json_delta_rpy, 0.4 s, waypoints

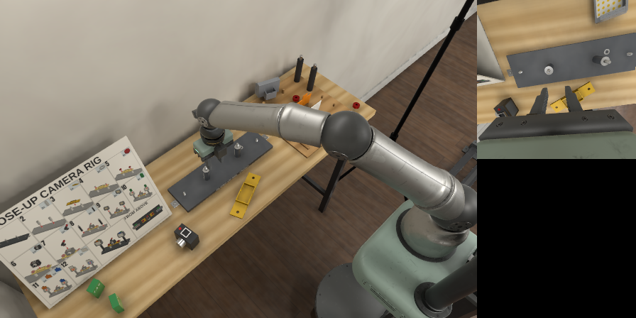R 609 292 129, 0 0 -100, -7 -100 0, 34. Base. Camera 85 679 1060, 42 -39 -82, -67 -74 1

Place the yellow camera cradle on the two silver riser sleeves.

{"arm": {"position": {"x": -48.7, "y": -20.8, "z": -32.0}, "rotation": {"roll": 0.1, "pitch": -0.1, "yaw": -29.8}, "grip": 0.40}, "base": {"forward": 0.0, "left": -0.1, "turn_left": 0.0}}
